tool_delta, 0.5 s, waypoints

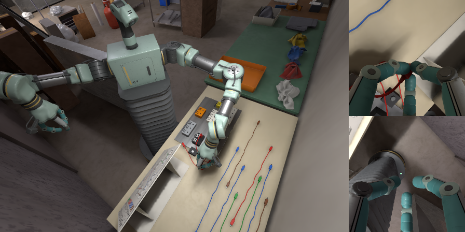R -535 519 361, 0 100 0, -91 0 42, 23, tips 0 -20 147, 17 9 146, -17 9 146. L 57 806 271, -28 90 -33, -60 -43 -68, 9, tips 0 15 147, 9 2 141, -13 -1 144. Base. Camera 947, -8 80 59, 99 10 0

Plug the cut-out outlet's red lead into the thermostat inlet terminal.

R500499500500500500501t500500500i500500500m500500500 L494497492505498501491t500499499i484502489m516503491 B500500500
